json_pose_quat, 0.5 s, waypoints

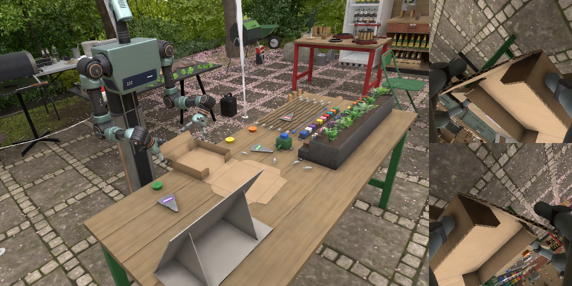R 371 -103 63, -9 63 -77, -72 50 49, 102, tips 0 -61 144, 12 45 147, -12 72 146. L 367 99 63, -8 -63 -77, 70 52 -49, 102, tips 0 60 144, 12 -45 147, -12 -74 146. Base. Camera 1465 -907 832, -59 65 -48, 76 64 -8
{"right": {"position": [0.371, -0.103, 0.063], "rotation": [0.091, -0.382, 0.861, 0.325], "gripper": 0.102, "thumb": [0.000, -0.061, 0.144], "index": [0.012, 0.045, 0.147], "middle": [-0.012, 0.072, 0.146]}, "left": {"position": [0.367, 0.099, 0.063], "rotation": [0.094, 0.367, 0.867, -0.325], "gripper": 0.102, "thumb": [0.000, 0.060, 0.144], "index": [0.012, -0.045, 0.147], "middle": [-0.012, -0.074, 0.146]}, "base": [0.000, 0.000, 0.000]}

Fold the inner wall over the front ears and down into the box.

{"right": {"position": [0.407, -0.097, 0.067], "rotation": [0.053, -0.261, 0.880, 0.393], "gripper": 0.081, "thumb": [0.000, -0.055, 0.146], "index": [0.012, 0.040, 0.147], "middle": [-0.012, 0.066, 0.148]}, "left": {"position": [0.405, 0.095, 0.066], "rotation": [0.056, 0.249, 0.883, -0.394], "gripper": 0.081, "thumb": [0.000, 0.053, 0.146], "index": [0.012, -0.040, 0.147], "middle": [-0.012, -0.068, 0.148]}}
